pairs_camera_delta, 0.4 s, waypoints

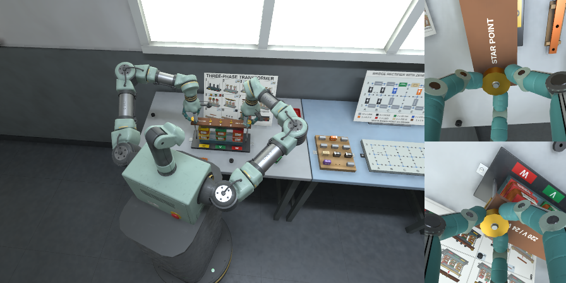R 190 -100 1283, 3 59 81, -100 -3 6, 23, tips 0 -19 146, 18 3 144, -14 16 145. L -96 -122 1311, 4 59 81, 32 76 -57, 24, tips 0 20 146, 10 -16 144, -21 -5 145. Base. Camera 1175, -3 -59 -81

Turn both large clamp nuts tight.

R: position x=-1 y=-2 z=-1 rotation rx=+0.6 ry=+12.3 rz=+16.6 grip=-15 thumb thumb_x=+0 thumb_y=+23 thumb_z=-13 index index_x=-31 index_y=-1 index_z=-16 middle middle_x=+20 middle_y=-30 middle_z=-19 | L: position x=-2 y=-1 z=-1 rotation rx=+0.5 ry=+12.2 rz=+17.1 grip=-18 thumb thumb_x=+0 thumb_y=-23 thumb_z=-12 index index_x=-14 index_y=+31 index_z=-18 middle middle_x=+31 middle_y=+2 middle_z=-16 | base forward=+0 left=+0 turn_left=+0.0
